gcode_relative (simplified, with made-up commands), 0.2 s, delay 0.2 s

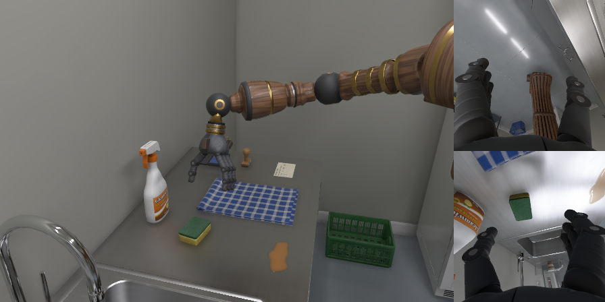R 483 -655 163, 28 24 -93, -53 85 6, 115, tips 0 -67 145, 23 65 147, 0 65 147, -23 65 147. L 699 237 240, 0 0 -100, 0 -100 0, 126, tips 0 76 145, 23 -74 147, 0 -74 147, -23 -74 147. Camera 895 215 702, -43 -80 -41, -88 48 -1

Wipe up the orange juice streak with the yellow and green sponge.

T1 G91 G1 X0.1 Y-1.8 Z-6.4 A-0.2 B-0.3 C0.7 S115.3
